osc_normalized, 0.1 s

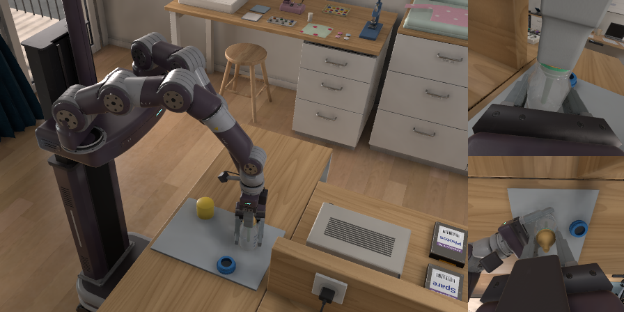R 552 -90 134, 0 1 -100, 19 -98 -1, 37. L 558 -106 50, 33 -91 -26, -94 -34 0, 60. Base. Camera 889 -1004 1173, -31 71 -64, 91 41 2

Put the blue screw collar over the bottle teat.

[0.000, 0.000, 0.000, 0.000, -0.006, 0.000, 0.02, 0.000, 0.000, 0.000, 0.000, 0.000, 0.000, -0.07, 0.000, 0.000, 0.000]
